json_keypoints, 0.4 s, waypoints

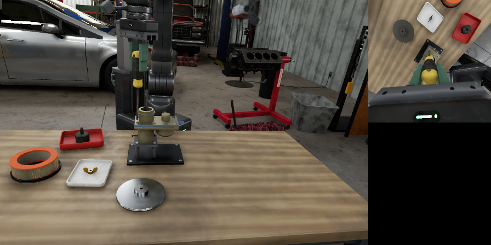R 318 -368 303, 0 -1 -100, -100 8 0, 31. Base. Camera 863 -846 439, -56 73 -39, 77 63 7
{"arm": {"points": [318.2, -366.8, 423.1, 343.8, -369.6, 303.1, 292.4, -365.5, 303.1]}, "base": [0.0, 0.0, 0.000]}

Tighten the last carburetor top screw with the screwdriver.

{"arm": {"points": [316.0, -368.9, 423.0, 322.9, -361.2, 303.1, 310.1, -377.0, 303.0]}, "base": [0.1, 0.1, 0.000]}
